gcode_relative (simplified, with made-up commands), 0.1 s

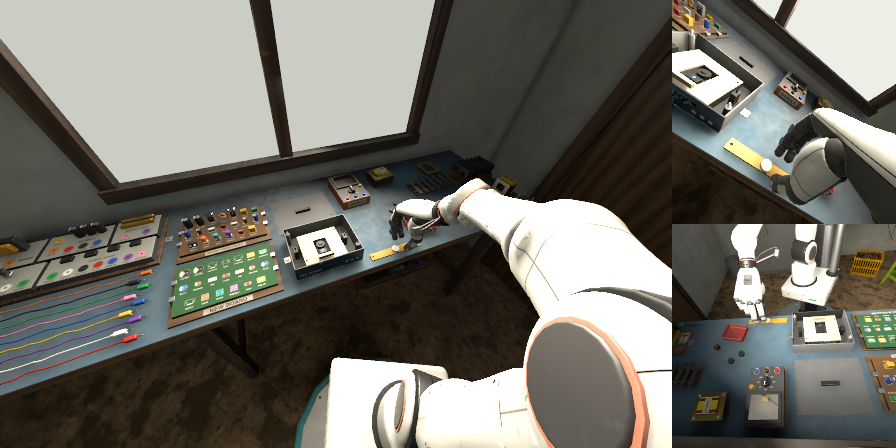R 510 -19 49, 1 0 -100, 91 43 1, 31, tips 21 40 177, 34 92 178, 9 93 178, -14 57 93, -30 56 84. Base. Head 4 45. Camera 21 162 606, 70 5 -71, 8 -100 0

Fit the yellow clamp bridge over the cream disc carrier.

G91 G1 X-1.5 Y5.0 Z-3.9 A0.0 B0.0 C0.0 S31.2
